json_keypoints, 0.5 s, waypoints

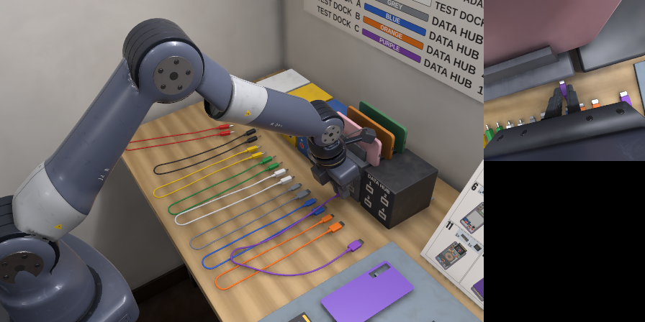R 621 -249 39, 27 -9 -96, -33 -94 0, 12. Camera -18 -600 771, 53 54 -66, 65 -75 -9
{"arm": {"points": [589.4, -238.1, 153.8, 626.6, -234.2, 38.7, 616.1, -264.3, 38.7]}}

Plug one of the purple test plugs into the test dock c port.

{"arm": {"points": [598.8, -241.5, 153.9, 634.9, -242.8, 39.0, 628.2, -262.0, 38.9]}}
